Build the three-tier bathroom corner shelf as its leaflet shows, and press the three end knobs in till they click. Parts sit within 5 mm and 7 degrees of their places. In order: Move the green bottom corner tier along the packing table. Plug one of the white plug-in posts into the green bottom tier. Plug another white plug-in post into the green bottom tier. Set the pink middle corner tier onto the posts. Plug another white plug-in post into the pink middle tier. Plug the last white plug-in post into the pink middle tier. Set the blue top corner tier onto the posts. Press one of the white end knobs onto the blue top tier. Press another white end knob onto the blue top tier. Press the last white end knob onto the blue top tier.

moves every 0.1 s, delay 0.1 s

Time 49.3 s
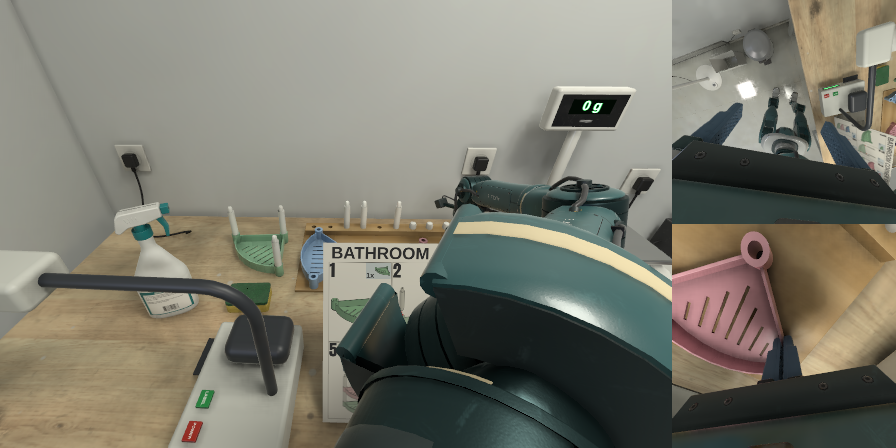C535 R580637402502600500572499569002e581555332 L408515254500600500553500585110e424477183 E442534

R498481499
R494477498e507498493
R486478498500502500500
R475482497500504500500
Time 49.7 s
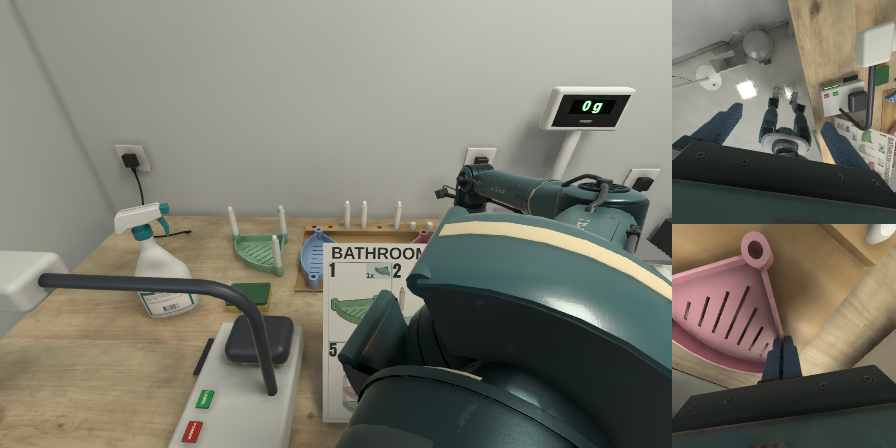C535 R577628402502600501573498568002e584554330 L408515254500600500553500585110e424477183 E442534

R471485496500504500500
R475488496500504500500
R485493497
R493497499500501501500
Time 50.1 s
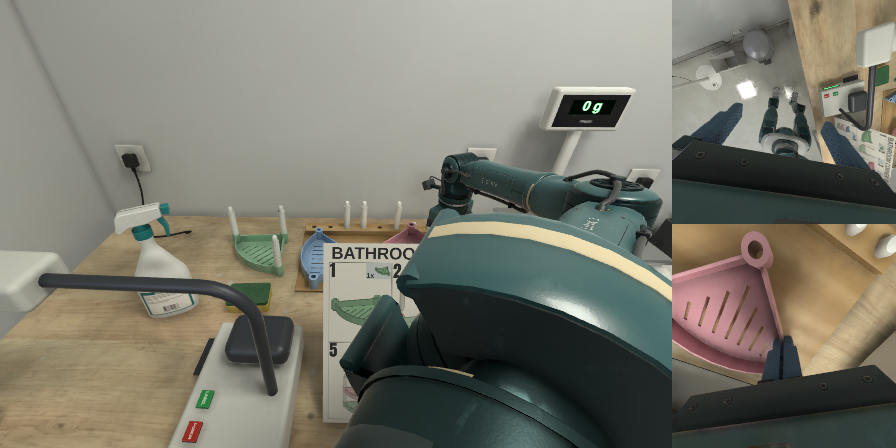C535 R567623401502600501577498564002e585552329 L408515254500600500553500585110e424477183 E442534

hold
hold
R490495500500502500500
R478489501499504500500
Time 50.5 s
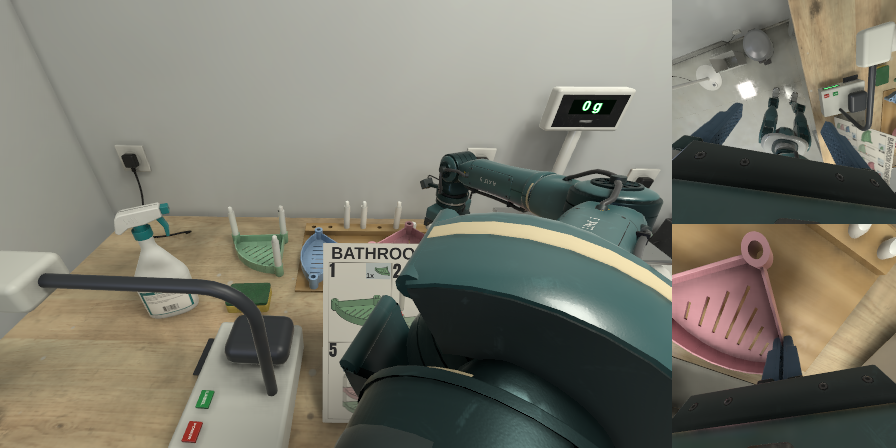C535 R565622400502600501578498563002e584552329 L408515254500600500553500585110e424477183 E442534

R466483502498505499500e490496511
R457480502498507499500e486496515
R452477503498508500500e483493517
R451476503498508500500e479491520
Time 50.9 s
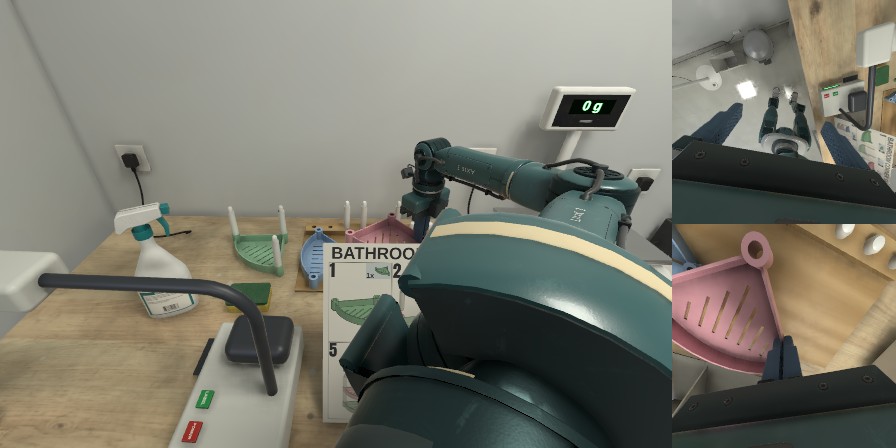C535 R548614402503600498584499555002e579550336 L408515254500600500553500585110e424477183 E442534

R451476502497508500500
R450477502497508499500
R449480502498508499500
R448482502498508500500
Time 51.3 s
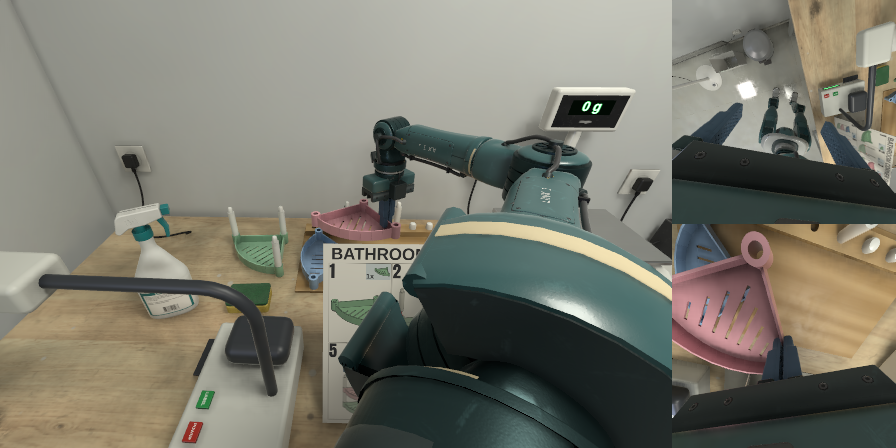C535 R526604403503600494590499544002e567544345 L408515254500600500553500585110e424477182 E442534

R448485502499508500500
R447487503500508500500
R445490503501508501500
R446493502503508501500
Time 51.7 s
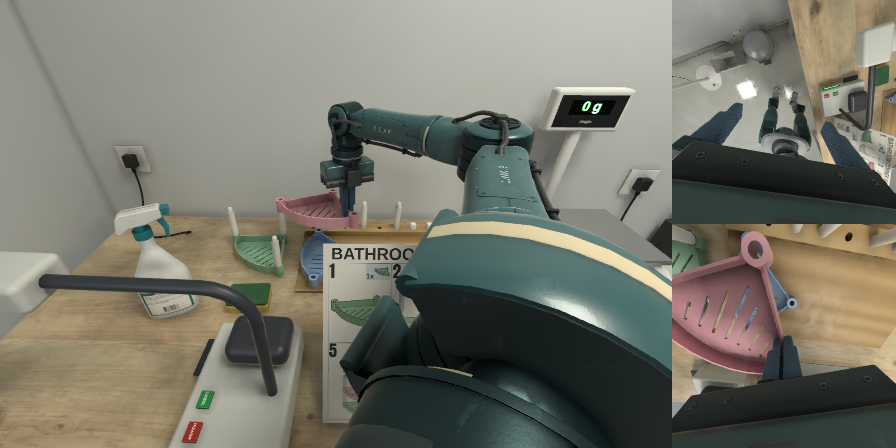C535 R503599404503600493595500532002e551539352 L408515254500600500553500585110e424477182 E442534

R445496502504507501500
R445500502503507501500e457490508
R446503503503507502500
R446504503504507502500
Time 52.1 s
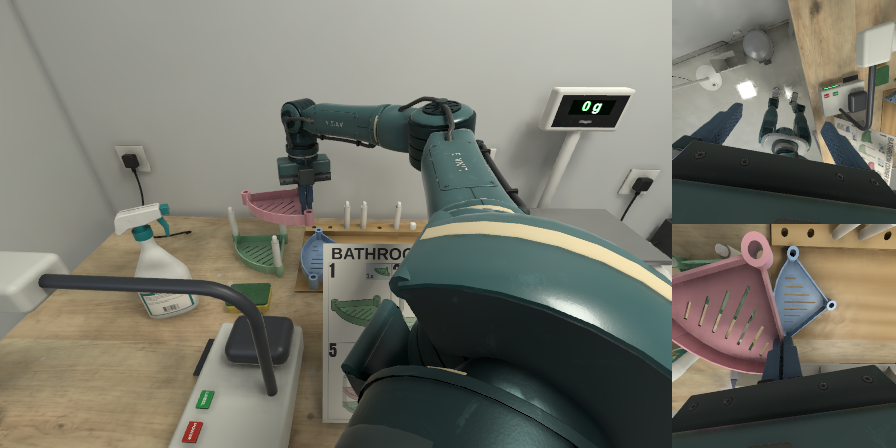C535 R479598405501600498598500521002e533535356 L408515254500600500553500585110e424477183 E442534

R448508503503508501500
R451511503502509500500
R461513502502508500500
R473512502501507500500
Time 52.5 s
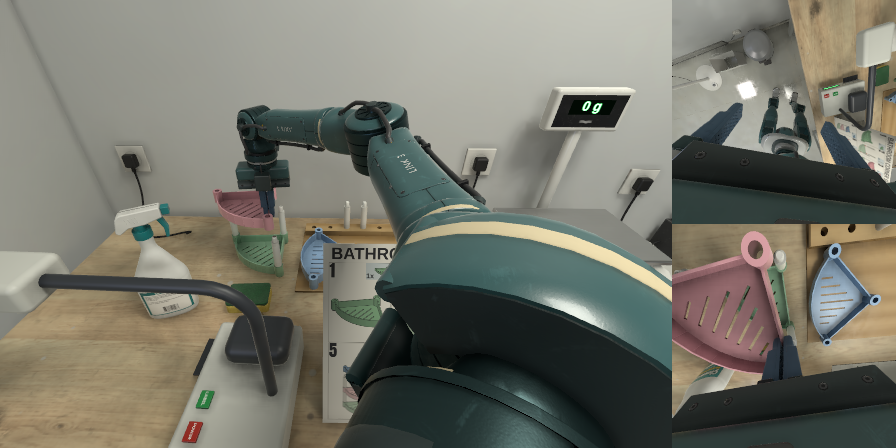C535 R458603406501600501600499509002e512538355 L408515254500600500553500585110e424477182 E442534

R487507502
hold
hold
hold
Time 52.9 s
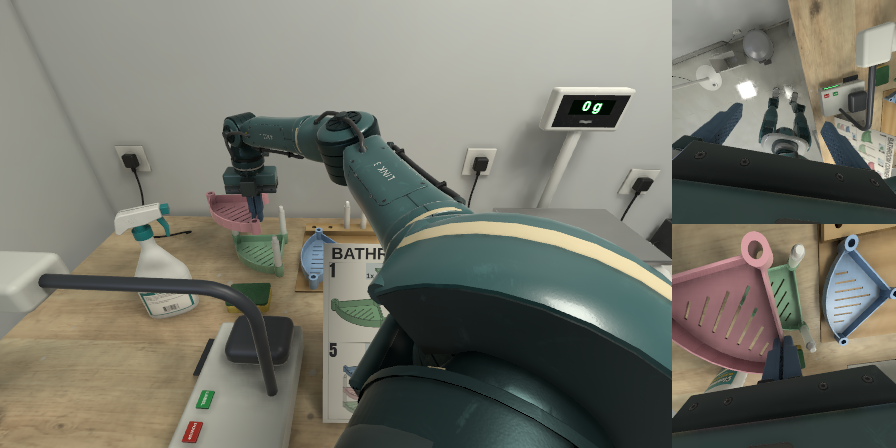C535 R455605407501600501600499506002e507539354 L408515254500600500553500585110e424477183 E442534

R500500500500501500500
hold
R505501500
R515502501
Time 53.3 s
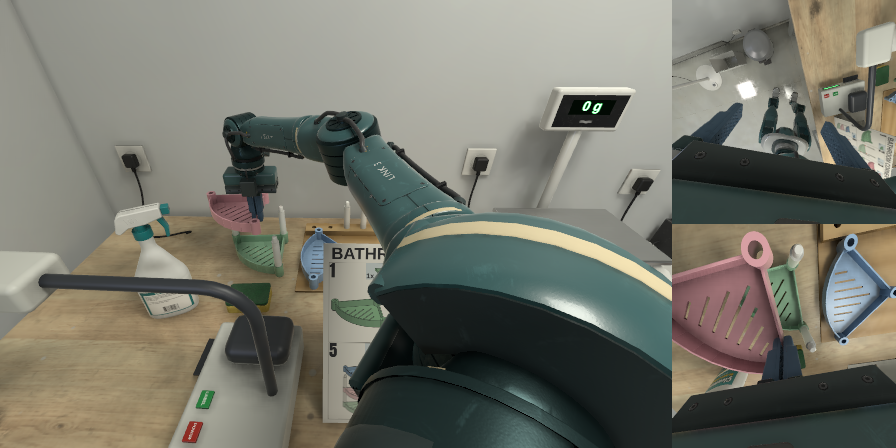C535 R456605407501600501600499505002e508539354 L408515254500600500553500585110e424477183 E442534

R522503501
R524503501
R518504501
R508505501
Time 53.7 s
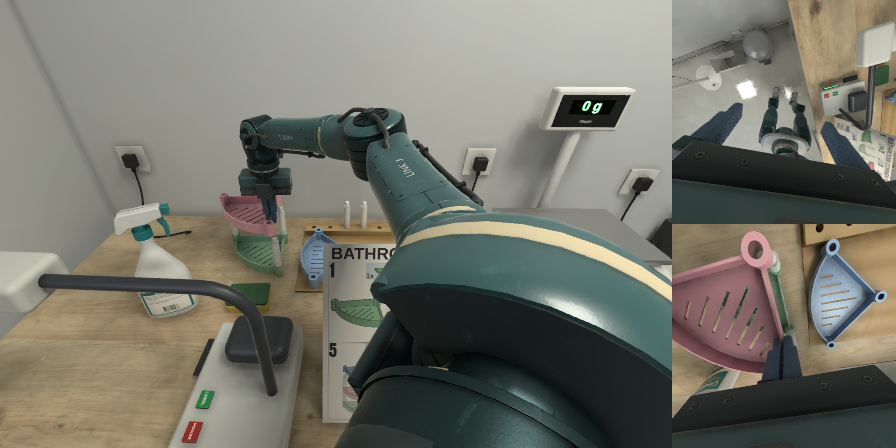C535 R465607407501600501600499505002e518539356 L408515254500600500553500585110e423477183 E442534

R501508500
R499510500
R500510500
R500509500
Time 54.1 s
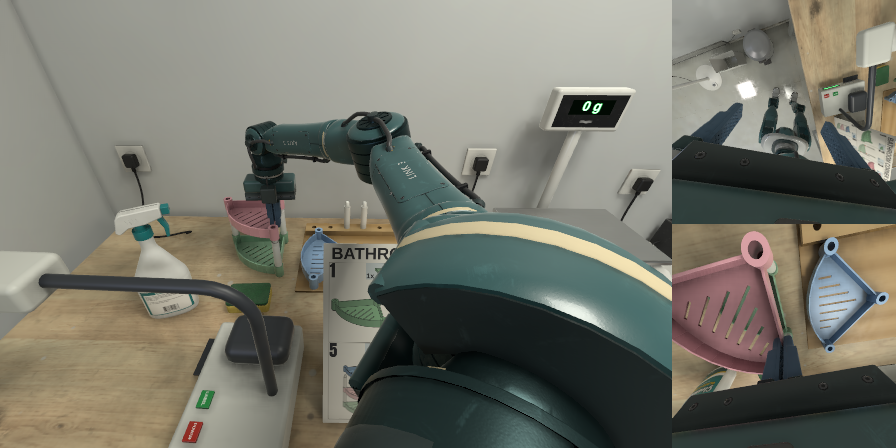C535 R465611407501600501600499505002e517540356 L408515254500600500553500585110e424477183 E442534

R500506500
R500503500
hold
hold
R500501500500501499522
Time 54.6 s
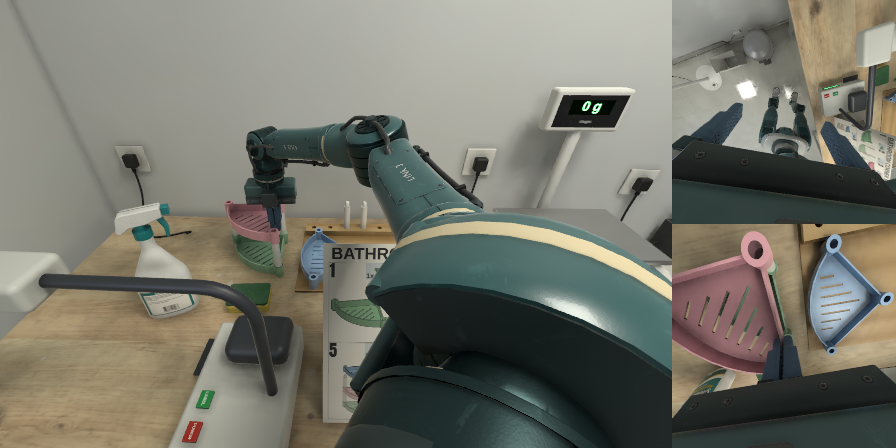C535 R465612407501600501600499505002e517541356 L408515254500600500553500585110e424477183 E442534

hold
R500501500501500500500
hold
hold
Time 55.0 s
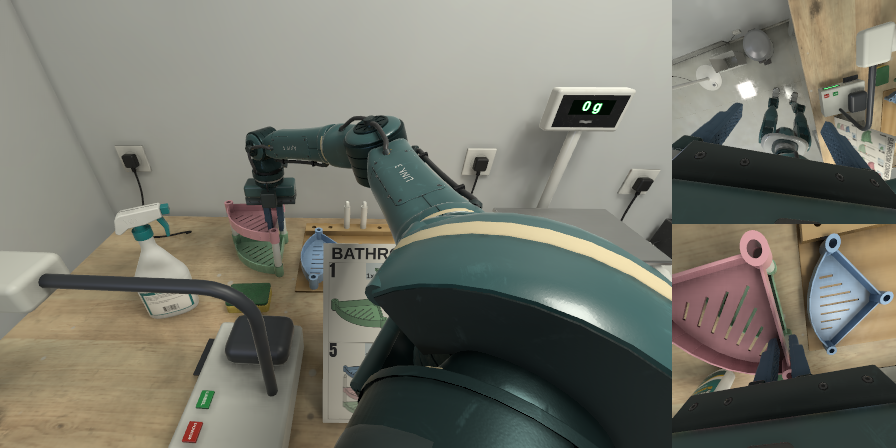C535 R465612407501600501600499504024e517541356 L408515254500600500553500585110e424477183 E442534

hold
R500498500
R500490500
R501480500500500500510
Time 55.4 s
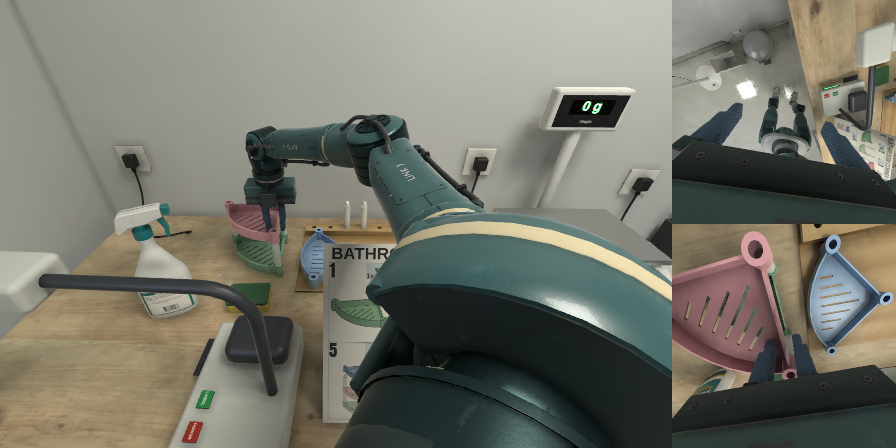C535 R465611407501600501600499504024e518540356 L408515254500600500553500585110e424477182 E442534

R504471502
R511469505502501499500
R525481511507504498500
R540496516512507498500
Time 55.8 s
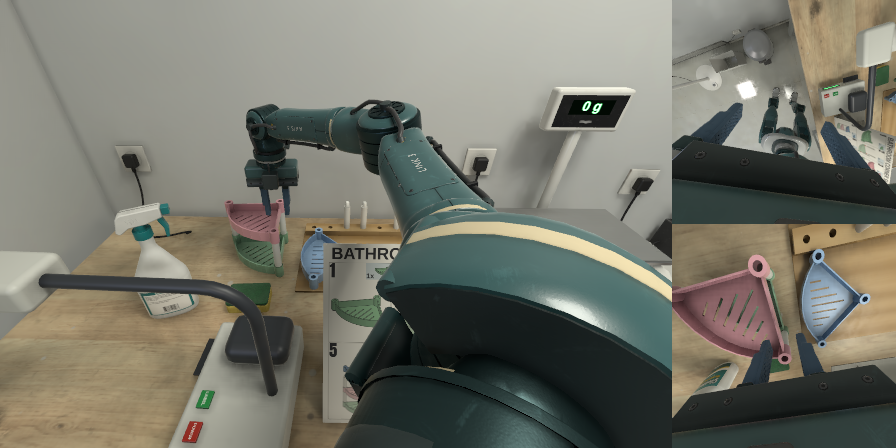C535 R470600410502600506600497502034e524536356 L408515254500600500553500585110e424477183 E442534

R548504520515508497500e544497498
R549506521515507497500
R548507520514507497500
R549507520514508497500
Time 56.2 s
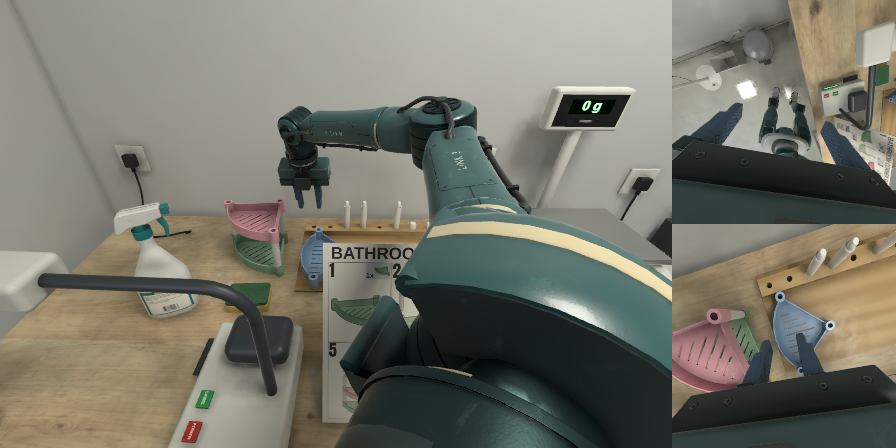C535 R491601418508596527599495490034e543536354 L408515254500600500553500585110e424477183 E442534

R550506520515508497500
R550506520515508497500
R550506520515507497500
R549506520514507497500
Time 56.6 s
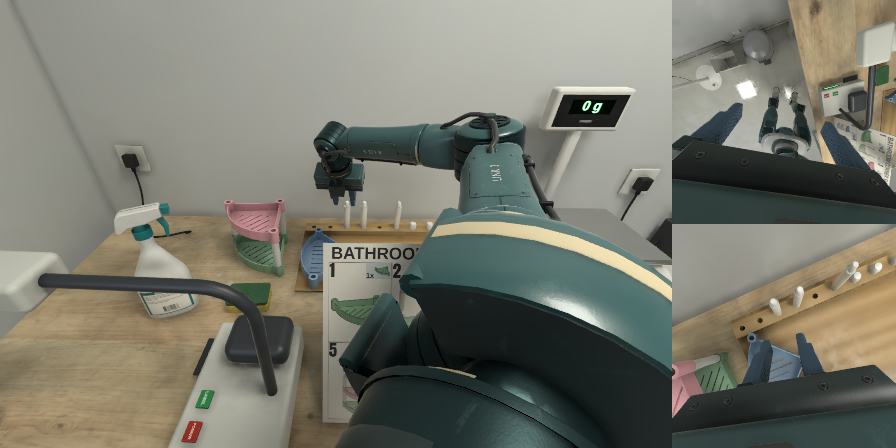C535 R513604427516587547597495477034e557541350 L408515254500600500553500585110e424477183 E442534

R550505520514508497500
R550505519515508497500
R548505518515507497500
R545505517514507497500
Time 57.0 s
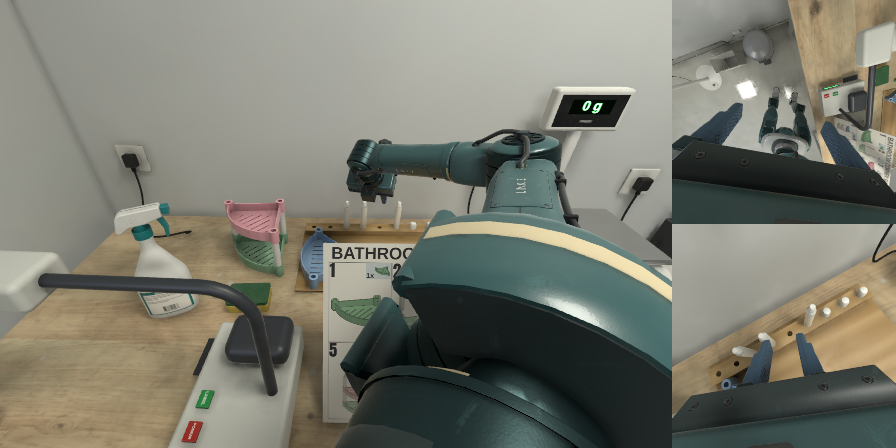C535 R535606435525574562594497465034e566545345 L408515254500600500553500585110e424477183 E442534

R536503514511506498500
R526502510507504499500
R514501505504502499500
hold
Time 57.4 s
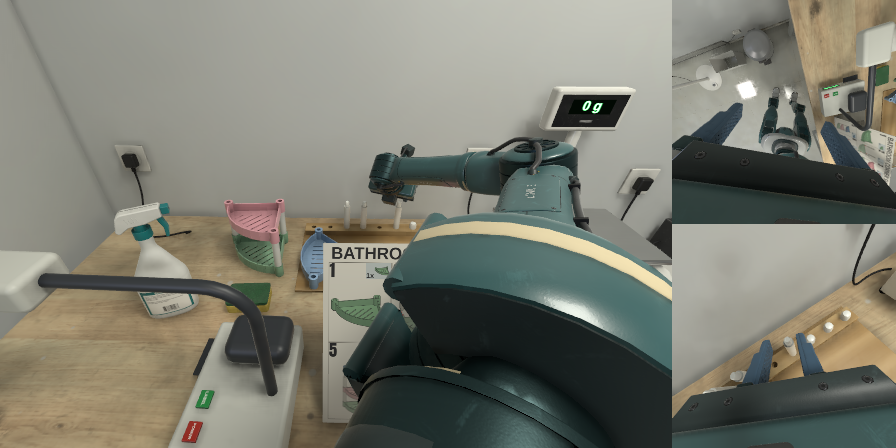C535 R546607439531566569591500459034e569546344 L408515254500600500553500585110e424477183 E442534

R500500500
hold
R500501501
R501510503
R503520506
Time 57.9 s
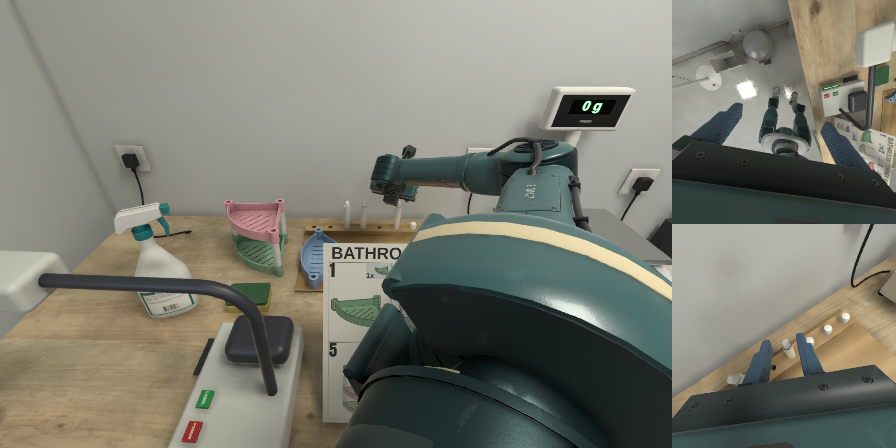C535 R547609440531566569591499459034e568545344 L408515254500600500553500585110e424477183 E442534

R504526508
R503527508
R503525508
R502521507
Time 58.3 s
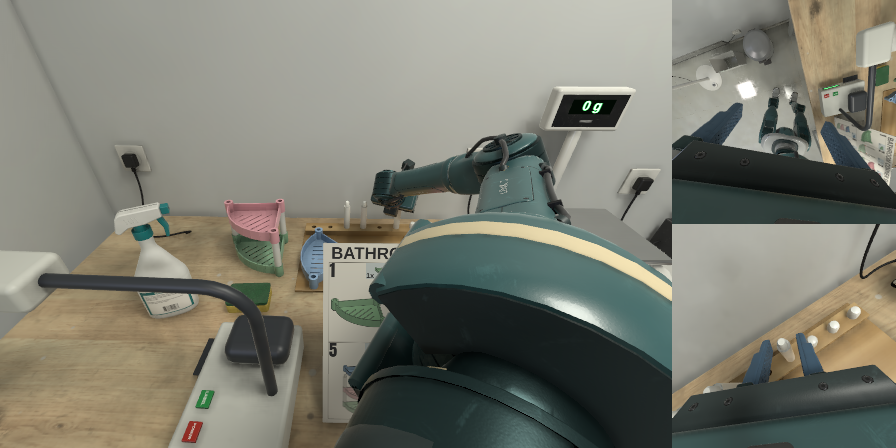C535 R548621443531566568591499459034e560545349 L408515254500600500553500585110e424477183 E442534

R501513504
R501504501500500501500
R500500499
R500499499500500500466
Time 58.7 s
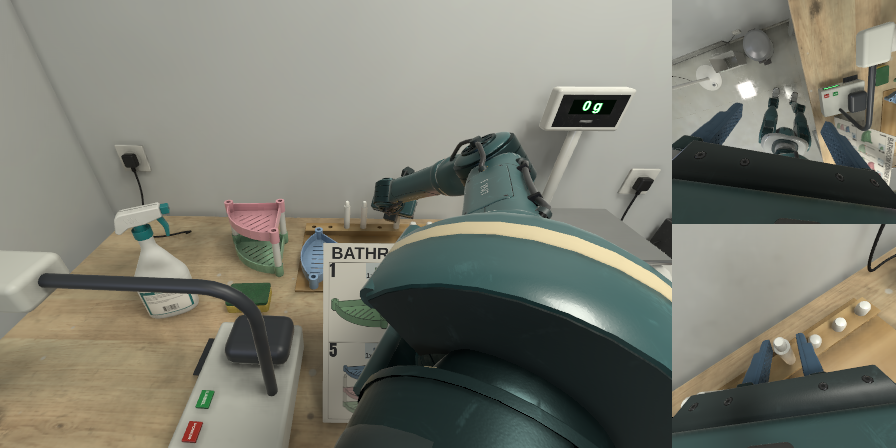C535 R549624444530566568591500459034e557546350 L408515254500600500553500585110e424477183 E442534

hold
hold
hold
hold
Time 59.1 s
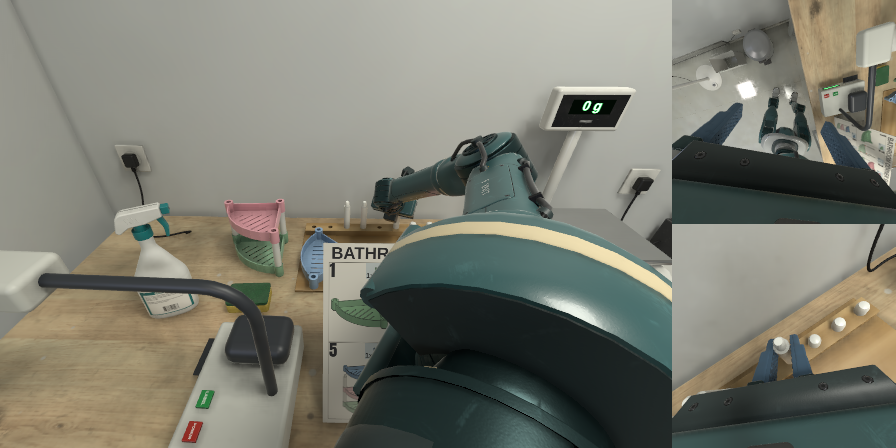C535 R549624444531566568591500459017e557546350 L408515254500600500553500585110e424477183 E442534

hold
R500499500
R500491500
R499481499500499500500
R494474494500496500500
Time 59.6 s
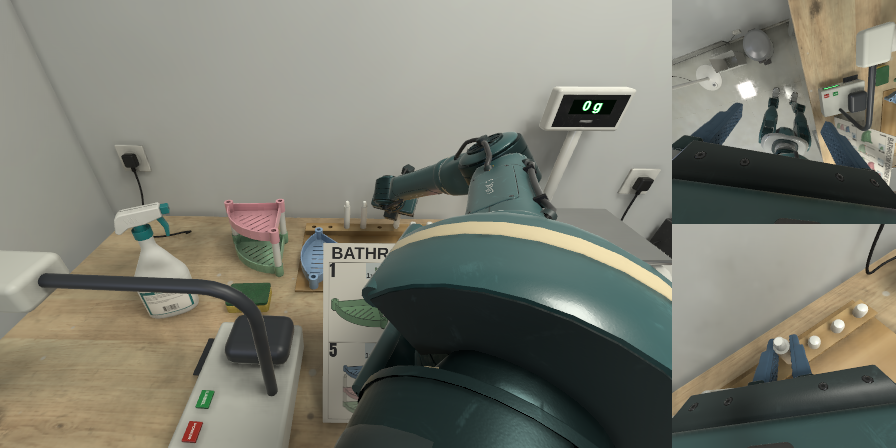C535 R549620444530566569592499460017e560545349 L408515254500600500553500585110e424477183 E442534

R486471487501493500500
R479467481501490500500e531499482
R474464478502487500500e529498482
R468464478502486499500
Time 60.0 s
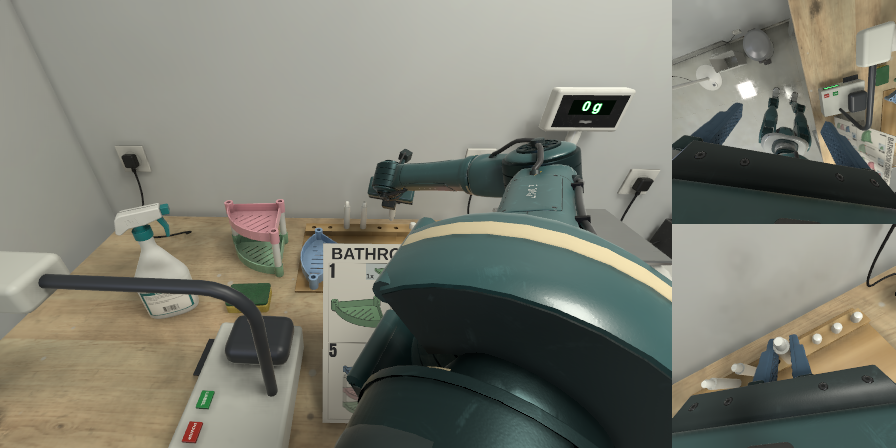C535 R540606437520565574596500474017e573545341 L408515254500600500553500585110e424477183 E442534

R462467480501485499500
R455473484500486500500
R451477487499487500500
R449481490498487500500
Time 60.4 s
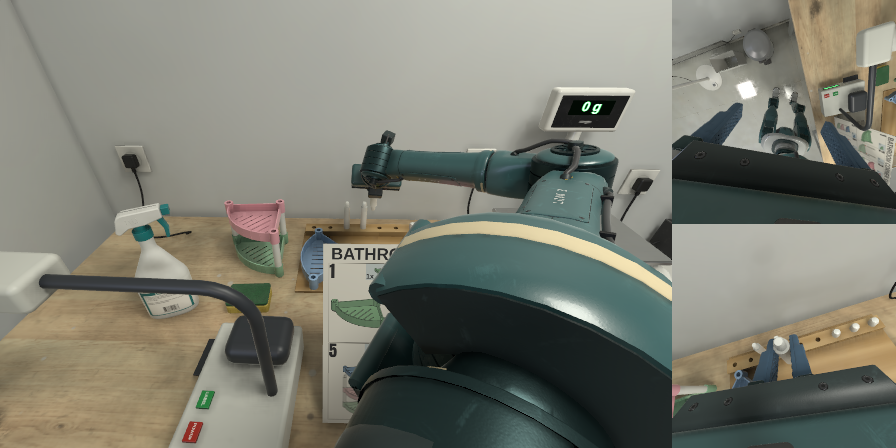C535 R521593429505564577600500494017e575545339 L408515254500600500553500585110e423477183 E442534

R448483493497487500500
R446485494497488500500
R446487495497489500500
R446488496498488500500
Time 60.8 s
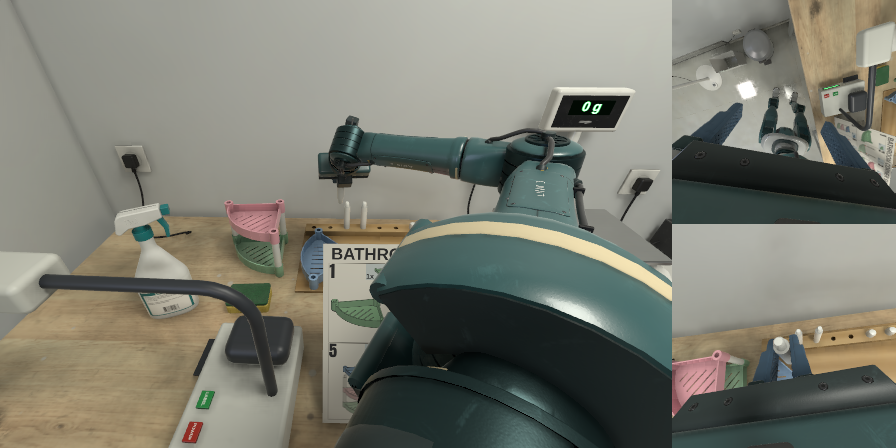C535 R498586426491567574599499512017e566543346 L408515254500600500553500585110e424477183 E442534

R446489497498488500500
R446491496498488500500
R445492496497489499500
R445494496497489499500
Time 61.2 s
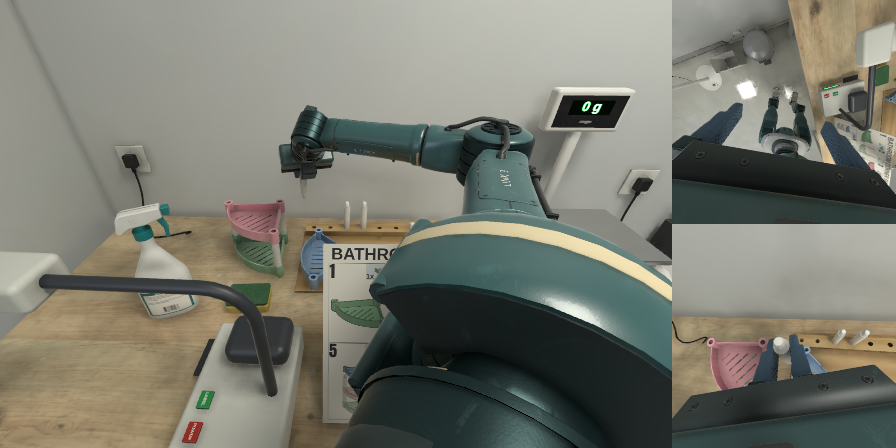C535 R474582425479570568595499530017e552541352 L408515254499600500553500585110e423477182 E442534

R446497495498488500500e463492509
R446501495500490501500
R447503496502492501500
R448510497503495502500
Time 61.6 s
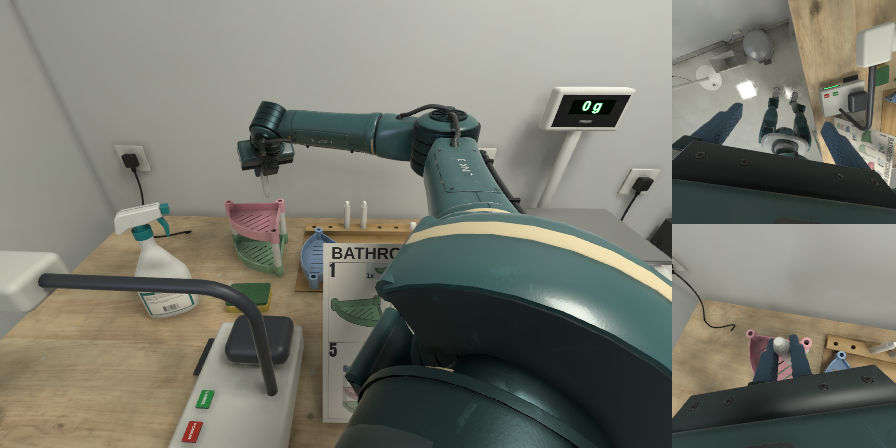C535 R451582423470571564590500544017e535539356 L408515254500600500553500585110e424477183 E442534

R452512498505498503500
R463513498505499502500
R475511498503499501500
R488506499
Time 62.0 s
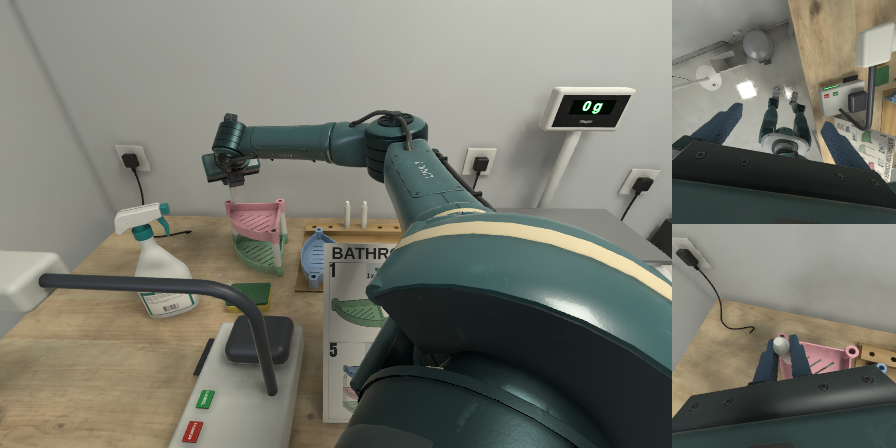C535 R434587422466566567589499546017e521541356 L408515254500600500553500585110e424477183 E442534

R496502499501500501500
hold
hold
hold
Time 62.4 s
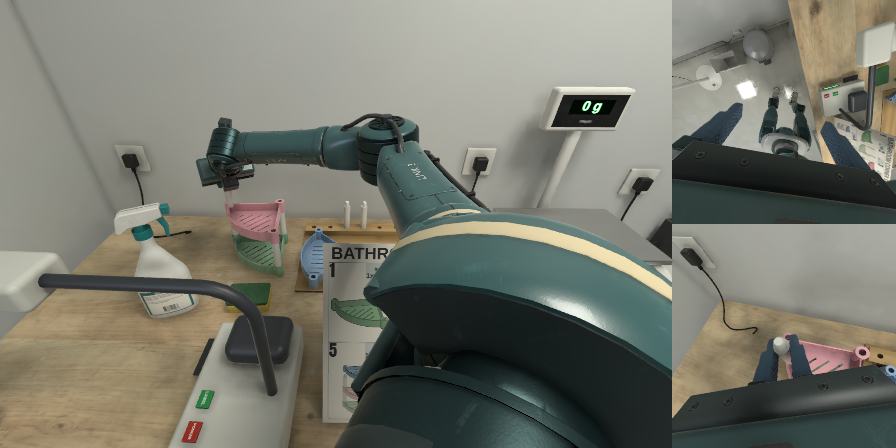C535 R433588422465565567589500546017e520541356 L408515254500600500553500585110e424477183 E442534

hold
R497500507
R494501514
R491502518
R490503520
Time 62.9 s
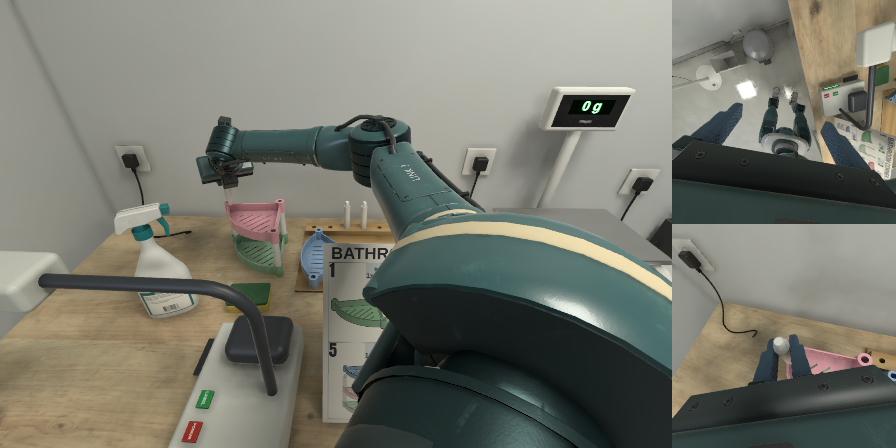C535 R431588427465566567589500546017e515542355 L408515254500600500553500585110e424477183 E442534

R490502519
R492502515
R496504508
R499506502
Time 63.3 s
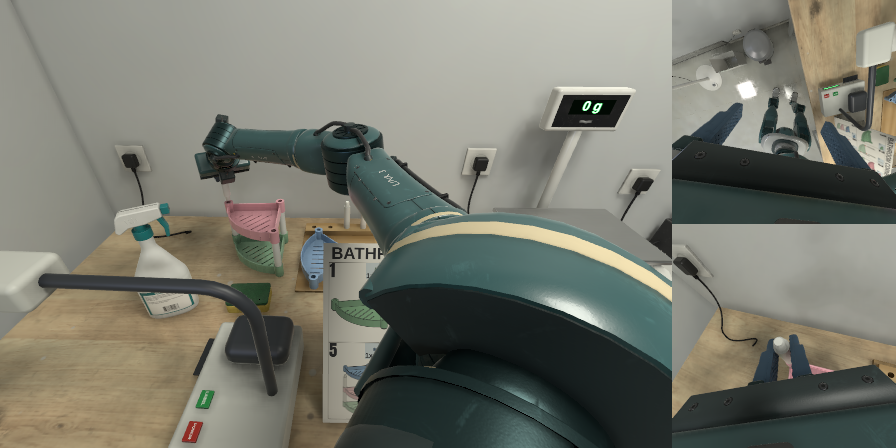C535 R428590434466566567589499546017e507544354 L408515254500600500553500585110e424477183 E442534

R500508501
R500510500
R500510500
R500509500
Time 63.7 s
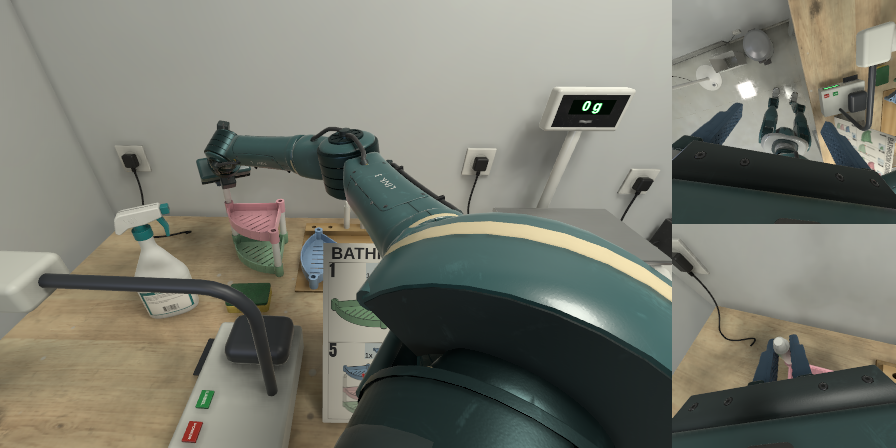C535 R428594434465565567589500546017e507546354 L408515254500600500553500585110e424477183 E442534

hold
hold
hold
R500501500500500500517
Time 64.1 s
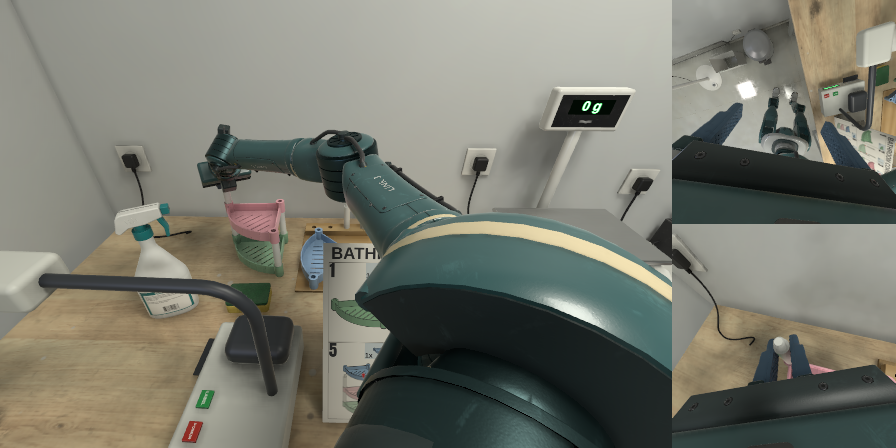C535 R427594434465565567589500546017e506546354 L408515254500600500553500585110e424477183 E442534

hold
hold
R500500500
R500498499
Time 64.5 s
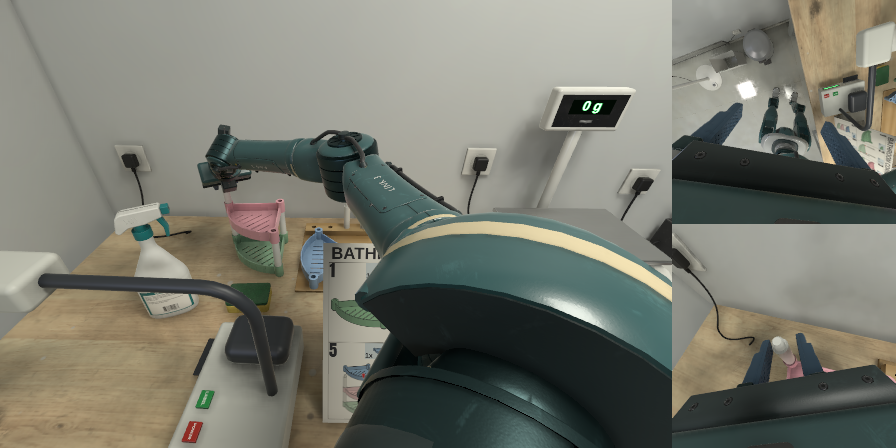C535 R428595434465565567589500546034e506546354 L408515254500600500553500585110e424477183 E442534

R502491497
R503481495
R506470492e515483504 Le500500499
R509465489
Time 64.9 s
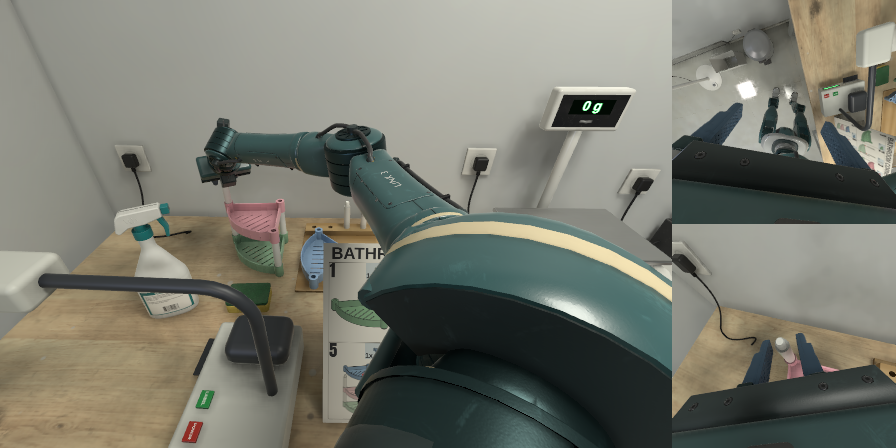C535 R429587431465565567589500546034e511542355 L408515254500600500553500585110e424477182 E442534

R521468490499501500500
R534475492
R544484497499502499500
R550492500499503499500
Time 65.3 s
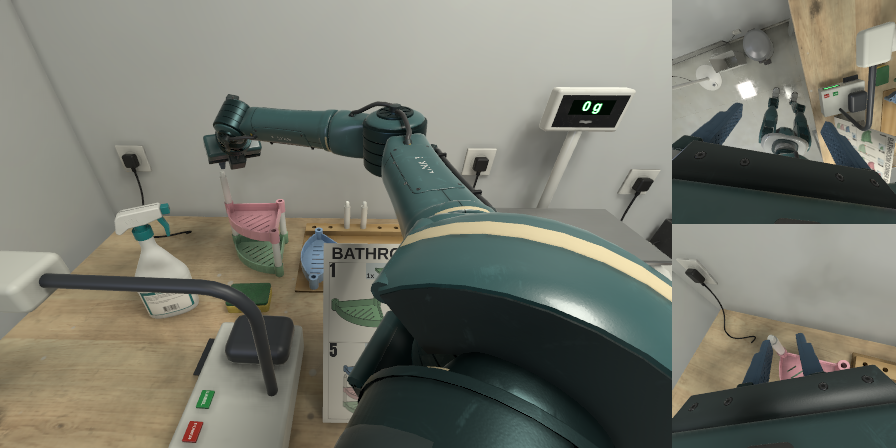C535 R442576428467566568590500544034e527538356 L408515254500600500553500585110e424477183 E442534

R551499503498504500500
R551503506498506500500
R552506509499506499500
R551509510499506500500
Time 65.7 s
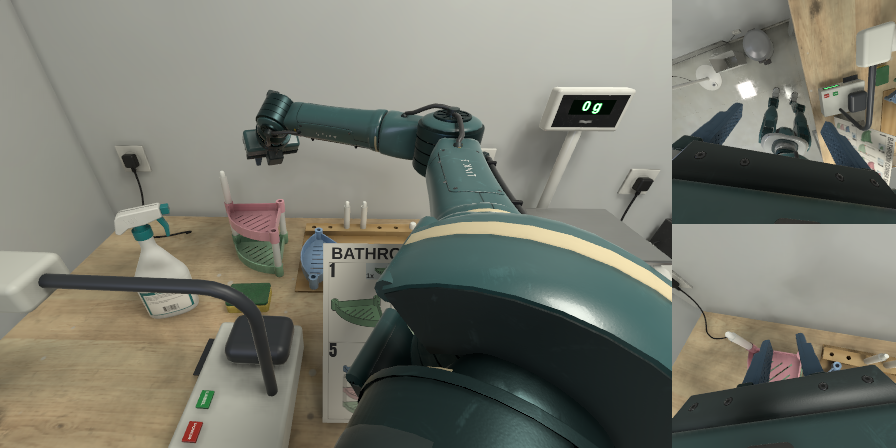C535 R465576430472567569593500538034e544539354 L408515254500600500553500585110e424477183 E442534

R550513510499506500500
R548517510499506499500
R546523511498506499500
R543528511497505499500
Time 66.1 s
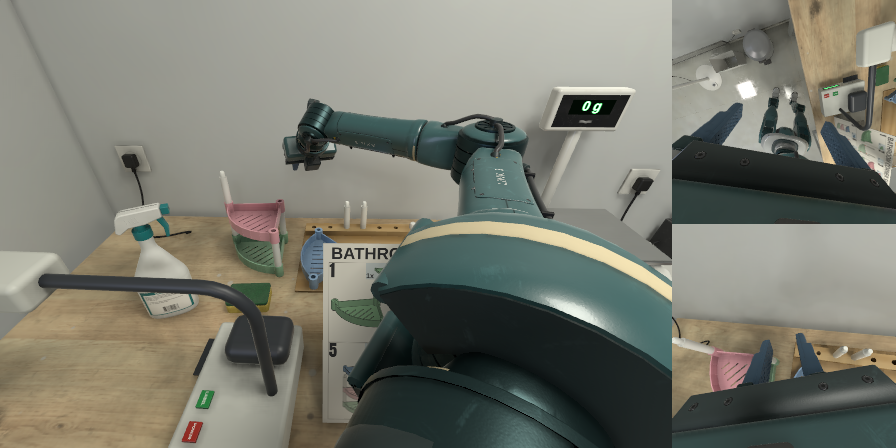C535 R486584434479569570596500529034e556542350 L408515254500600500553500585110e424477183 E442534

R541532510496504499500
R539534509496504498500
R535534509495504498500
R531534508495503499500
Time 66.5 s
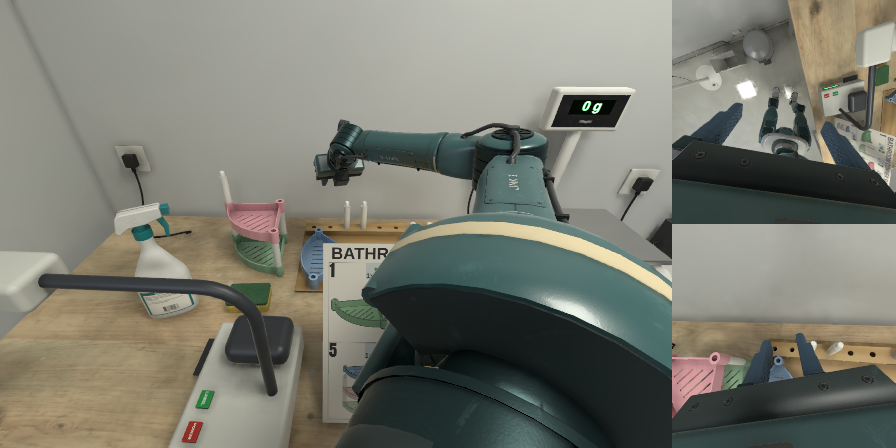C535 R503598439485574566597500523034e561543348 L408515254500600500553500585110e424477183 E442534

R524528506497502499500
R518521504498502499500
R509511502
hold
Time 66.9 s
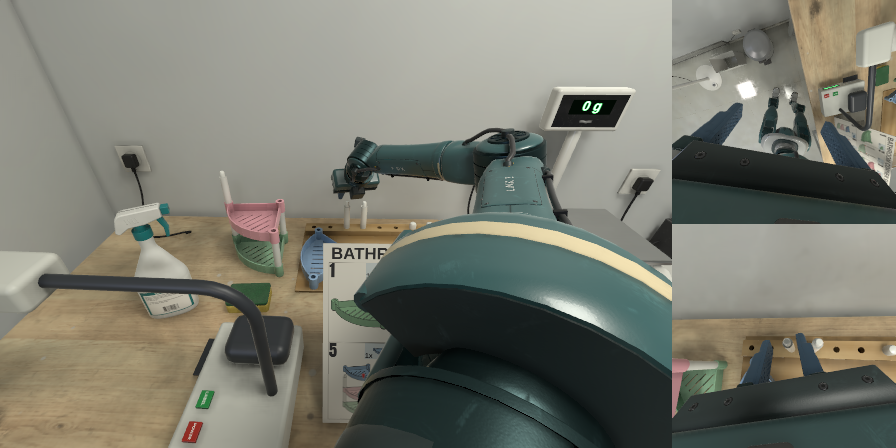C535 R511608440487576564598500521034e561544348 L408515254500600500553500585110e424477183 E442534

hold
R498510502
R497521505
R498527507
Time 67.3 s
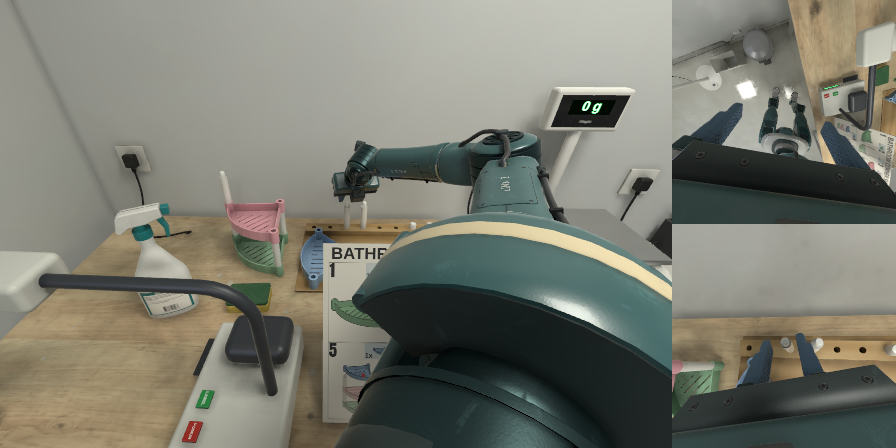C535 R510612442487576563598500521034e558545350 L408515254500600500553500585110e424477183 E442534

R498527508e482504508
R498525507e481503507
R498520506500500500500
R500513503
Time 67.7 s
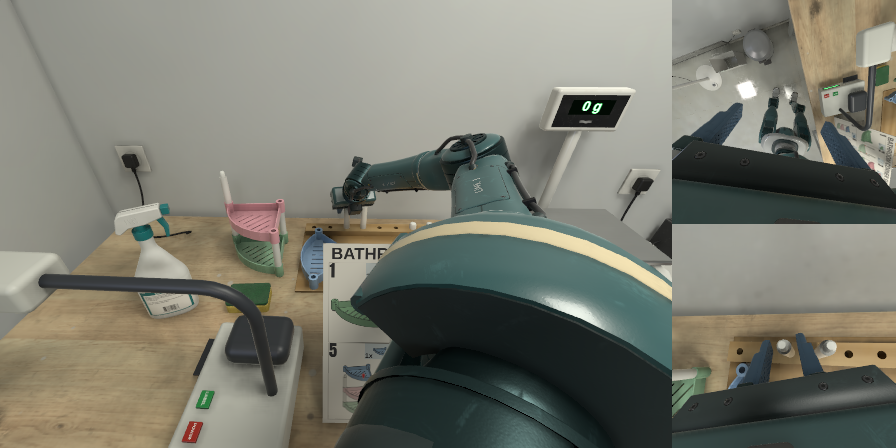C535 R509623445487576563598500521034e550547352 L408515254500600500553500585110e424477183 E442534

hold
hold
R500499500500500500466
hold
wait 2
